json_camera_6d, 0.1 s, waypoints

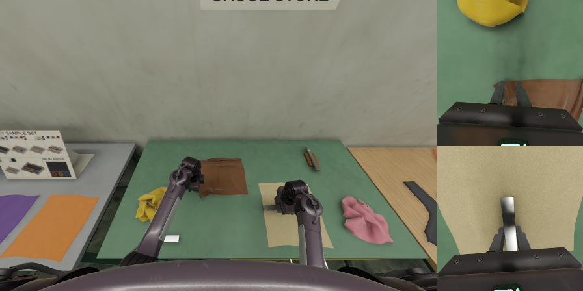R 300 308 722, 0 66 75, -1 75 -66, 25. L -114 222 768, 0 66 75, 2 -75 66, 24. Base. Head 0 49. Camera 1652, 0 -66 -75
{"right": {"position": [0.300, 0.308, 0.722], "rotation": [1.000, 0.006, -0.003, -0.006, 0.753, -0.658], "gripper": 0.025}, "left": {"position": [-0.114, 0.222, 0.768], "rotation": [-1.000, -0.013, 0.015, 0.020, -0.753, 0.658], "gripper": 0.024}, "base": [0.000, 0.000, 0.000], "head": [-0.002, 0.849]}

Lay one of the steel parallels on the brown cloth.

{"right": {"position": [0.289, 0.296, 0.719], "rotation": [1.000, 0.006, -0.006, -0.008, 0.758, -0.652], "gripper": 0.000}, "left": {"position": [-0.114, 0.222, 0.768], "rotation": [-1.000, -0.012, 0.016, 0.020, -0.753, 0.657], "gripper": 0.024}, "base": [0.000, 0.000, 0.000], "head": [-0.004, 0.847]}
